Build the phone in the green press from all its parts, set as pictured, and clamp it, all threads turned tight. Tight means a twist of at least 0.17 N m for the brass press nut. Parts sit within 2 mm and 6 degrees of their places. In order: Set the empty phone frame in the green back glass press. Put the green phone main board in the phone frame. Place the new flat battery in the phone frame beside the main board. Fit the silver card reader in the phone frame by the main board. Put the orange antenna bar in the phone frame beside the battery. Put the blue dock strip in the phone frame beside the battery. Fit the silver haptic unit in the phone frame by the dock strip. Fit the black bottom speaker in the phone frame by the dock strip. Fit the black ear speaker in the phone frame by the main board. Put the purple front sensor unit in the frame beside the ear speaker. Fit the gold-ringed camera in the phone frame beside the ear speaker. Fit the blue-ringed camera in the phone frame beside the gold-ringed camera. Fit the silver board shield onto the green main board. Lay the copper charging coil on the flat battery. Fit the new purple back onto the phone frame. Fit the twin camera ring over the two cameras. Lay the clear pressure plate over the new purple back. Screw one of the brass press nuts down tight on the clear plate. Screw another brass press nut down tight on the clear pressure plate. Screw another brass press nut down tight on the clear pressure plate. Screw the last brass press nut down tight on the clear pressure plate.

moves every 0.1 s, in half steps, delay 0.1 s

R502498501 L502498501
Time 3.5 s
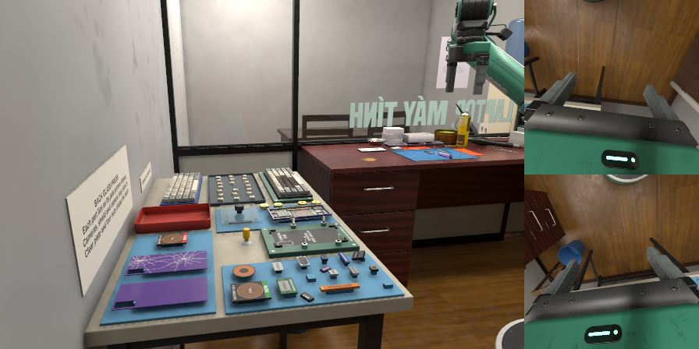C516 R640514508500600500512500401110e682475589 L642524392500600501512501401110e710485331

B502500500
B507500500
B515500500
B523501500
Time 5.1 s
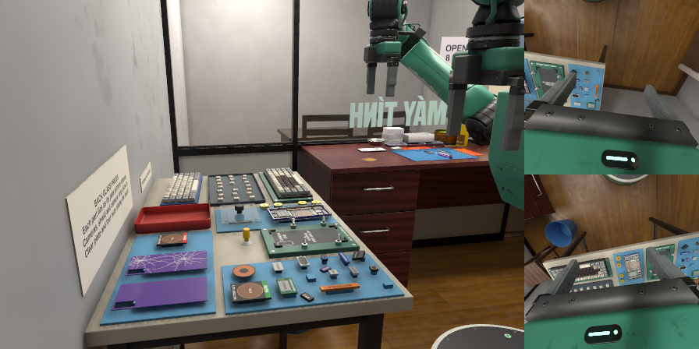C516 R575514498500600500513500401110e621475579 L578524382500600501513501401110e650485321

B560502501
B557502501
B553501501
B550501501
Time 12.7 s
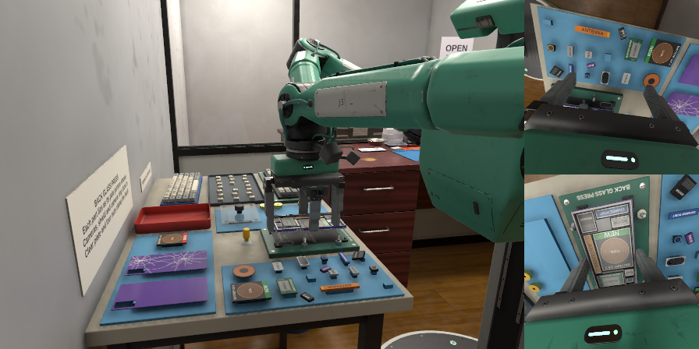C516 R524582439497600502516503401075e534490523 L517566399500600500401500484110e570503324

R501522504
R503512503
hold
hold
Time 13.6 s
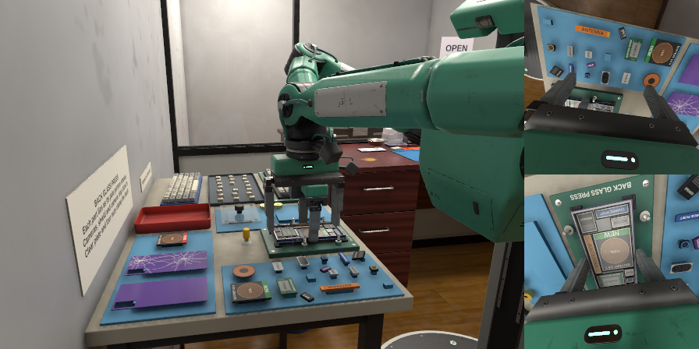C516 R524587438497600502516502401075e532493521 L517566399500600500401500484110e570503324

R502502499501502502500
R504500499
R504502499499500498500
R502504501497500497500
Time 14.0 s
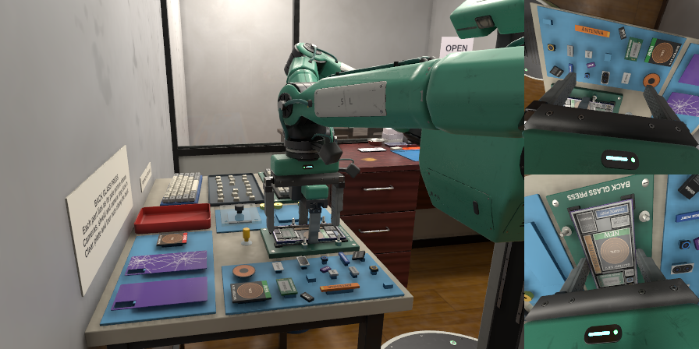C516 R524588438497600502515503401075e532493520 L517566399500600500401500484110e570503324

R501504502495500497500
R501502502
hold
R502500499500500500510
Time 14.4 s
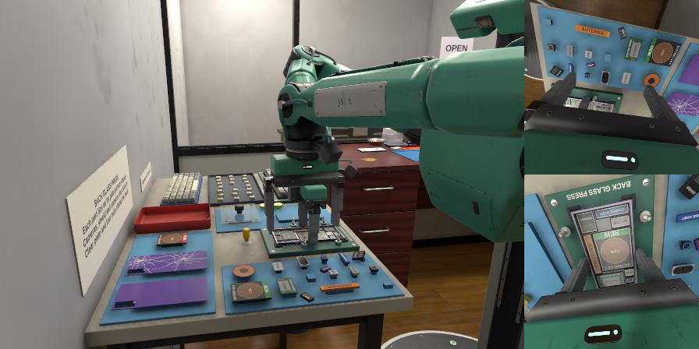C516 R524589438499600500516500401075e531495522 L517566399500600500401500484110e570503324

R502500499500500500505
R502498501
R502488501
R502480501
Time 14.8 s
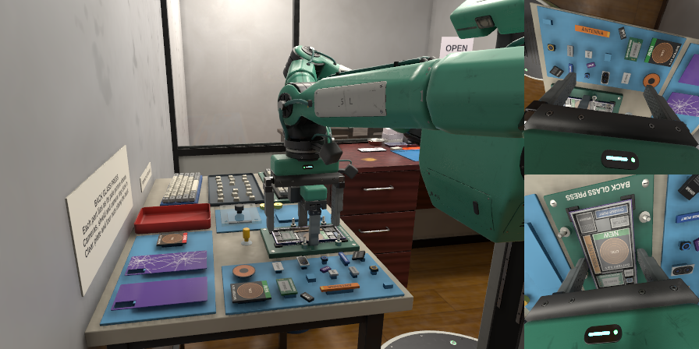C516 R524589438499600500516500401080e531495522 L517566399500600500401500484110e570503324

R501484502
hold
hold
hold
R502486501e504492499 L499506496500500500460
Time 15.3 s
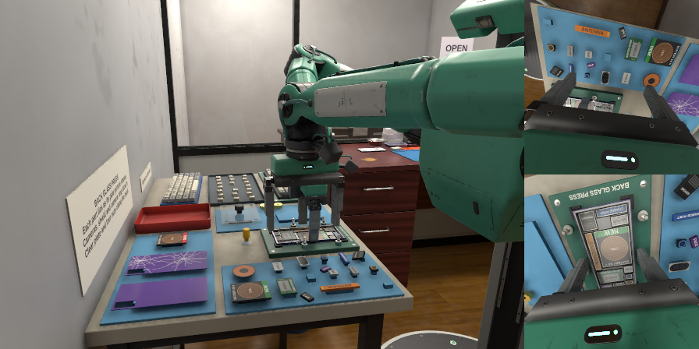C516 R524587438499600500516500401080e532494523 L517566399500600500401500484110e570503324

R503474503e507486504 L495518489500500500460
R503466512e509484516 L490532478500500500460
R501464529e509488533 L484542471501500502460
R500468556e514488558 L482546470501500502478
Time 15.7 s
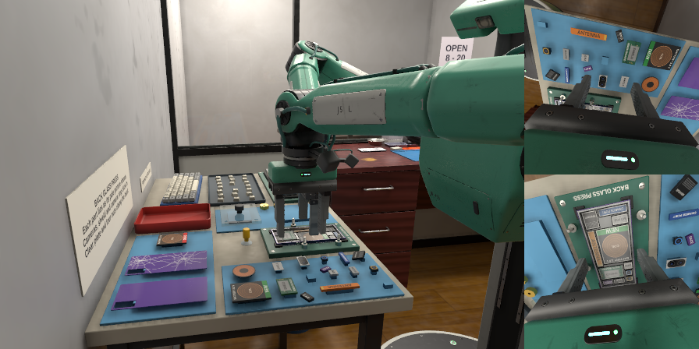C516 R524582439499600500516500401080e533491524 L516570397500600500401500484057e570505323

R500472579e519492580 L482546470
R501474597e528494596 L482546470500502500500
R501474605499500498460e534498605 L482544472
R501474605499500498460e539504606 L489532480
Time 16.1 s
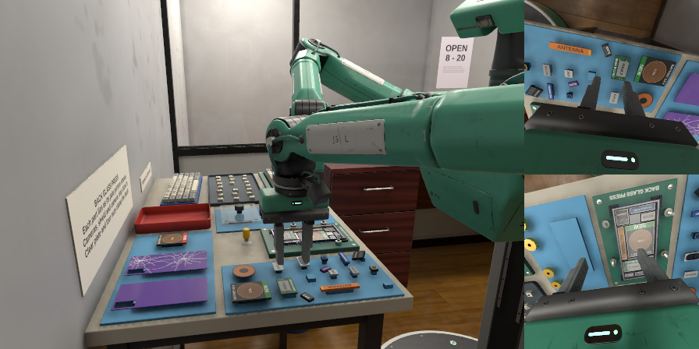C516 R524576454499600500516500401080e538489540 L511580390500600500401500485035e571511320

R501474605500500500464e544508604 L494520487
R501474605e550512601 L499510496
R501474605e554516600 L500506500
R500474599e555520589
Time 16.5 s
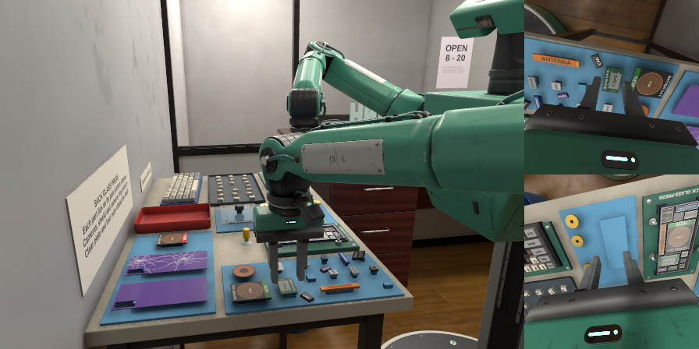C516 R524571476499600499516499401036e549490562 L509585387500600500401500485035e571514319

R499478589e551522575
R501484564e537518554
R500488539
R501494518
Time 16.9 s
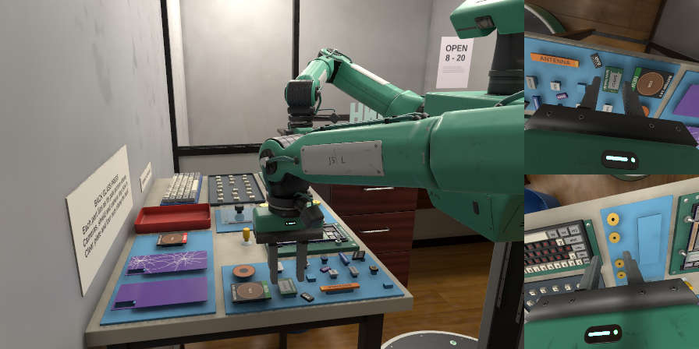C516 R525567494499600499516499401036e560494579 L509586387500600500401500485035e571514319

hold
hold
hold
L502500499
L501504498501498502500
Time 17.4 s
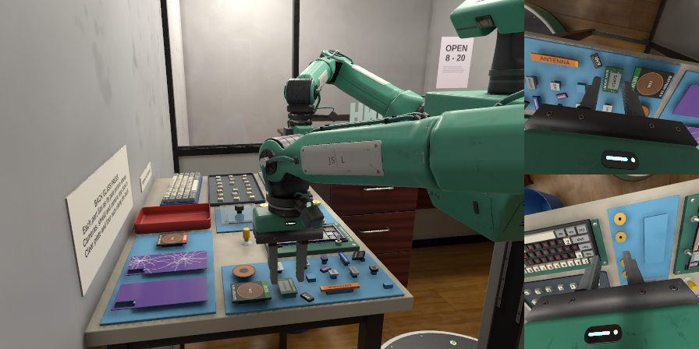C516 R525566497499600500516500401036e562495581 L509586387500600500401500485035e571514319

L501512498
L501514498
L502510499
hold
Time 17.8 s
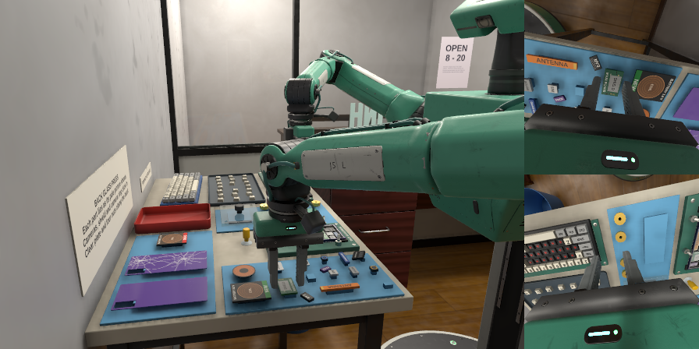C516 R525566497499600500516500401036e562495581 L509588387499600500401499484035e571515318

hold
L500498500500500500497
hold
L502498499500500500497
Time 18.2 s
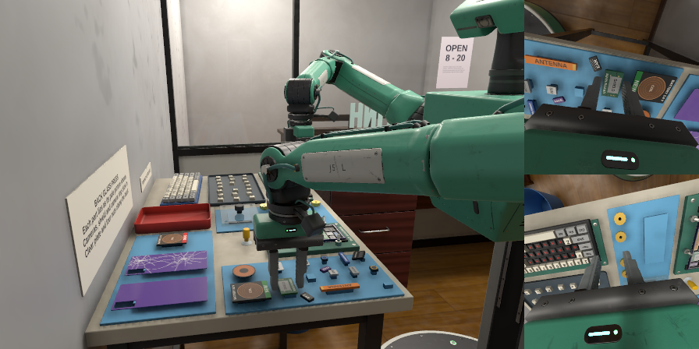C516 R525566497499600500516500401036e562495581 L509589387499600500401499484032e570515318

hold
L502498499500500500497
hold
hold
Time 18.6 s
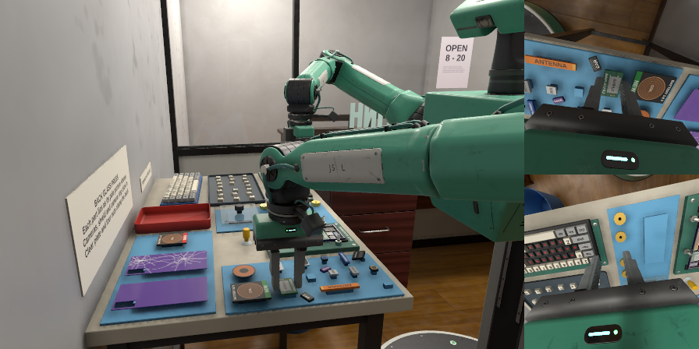C516 R525566497499600500516500401036e562495581 L509589387499600500401499484029e570515318

L502498501
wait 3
L502486499
L502472499
L501460504
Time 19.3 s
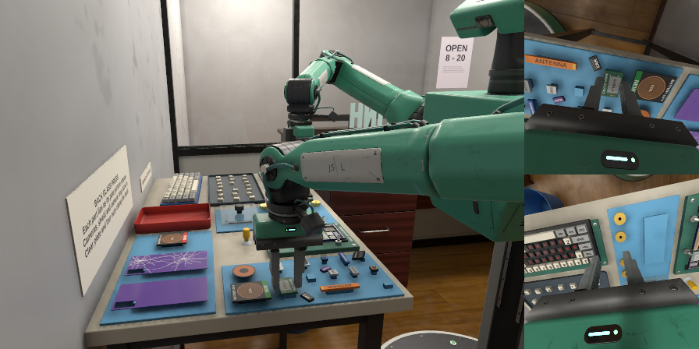C516 R525566497499600500516500401036e562495581 L509588387499600500401499484028e570515319

L503456512
L504466532502500499500
L506482552e475486530
L506494575501500498500e462486543
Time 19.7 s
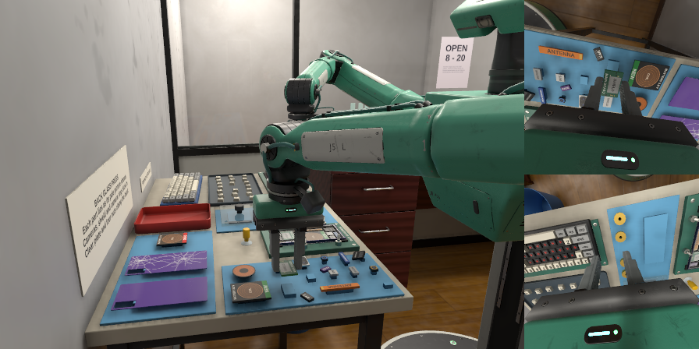C516 R525566497499600500516500401036e562495581 L509580390499600501401499484028e570512320

L507498587501500498500e454490554
L509500595e451496559
L509498595504500499500e454498560
L509498595e456498561
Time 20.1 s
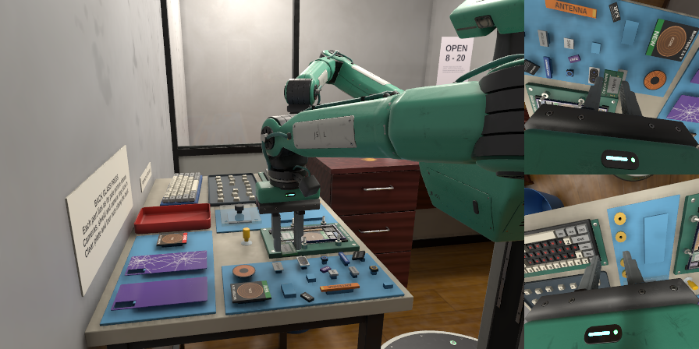C516 R525567497499600500516500401036e562495581 L511580407501600502401501484028e562510330

L506498594504500499500e457498565
L508498591e460500567
L509498587501500498500e462504566
L506502571e471504553
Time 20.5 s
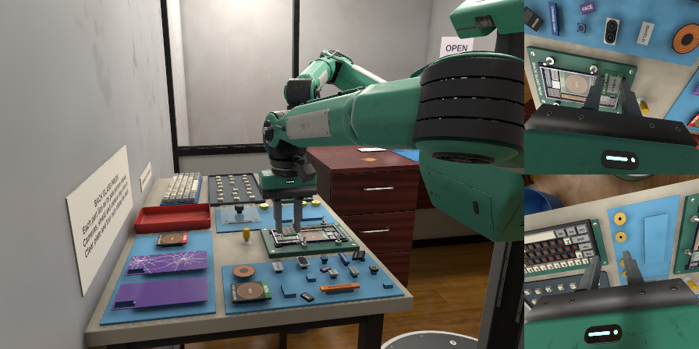C516 R525566497499600500516500401036e562495581 L512579427502600504401502484028e554509344

L506506552504500499500e478508541
L503518526e487512522
L502526508
L502528499
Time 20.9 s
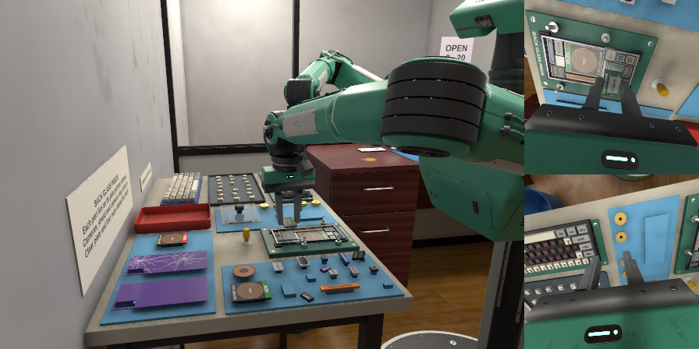C516 R525567497499600500516500401036e562495581 L513581439503600505401504484028e549510353

L504520499
L504512499
L502502499
hold
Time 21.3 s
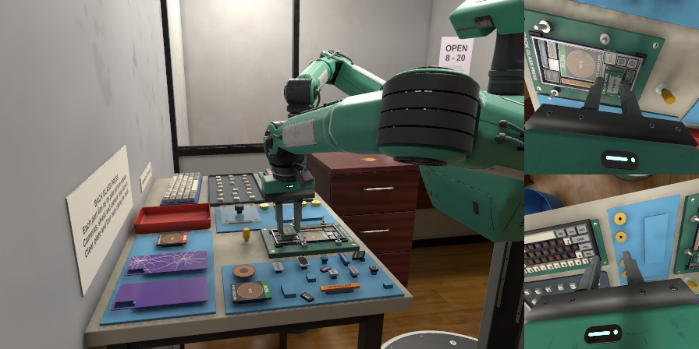C516 R525566497499600500516500401036e562495581 L514586439503600505401504484028e548512353

hold
L501502496
L500504494
L501504496
